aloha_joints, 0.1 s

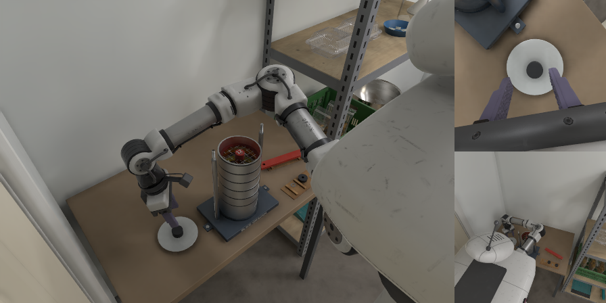R joints 23 103 -100 109 -75 88 24, 622 196 96, -13 -19 -97, -85 52 1, 52. Torso joints 677. Base. Camera 116 394 809, 58 -44 -68, -62 -79 -2
[0.409, 1.793, -1.743, 1.906, -1.304, 1.540, 0.420, 0.47, 0.677, 0.000, 0.000, 0.000]

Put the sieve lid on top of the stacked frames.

[0.387, 1.762, -1.783, 1.898, -1.341, 1.512, 0.432, 0.47, 0.677, 0.000, 0.000, 0.000]
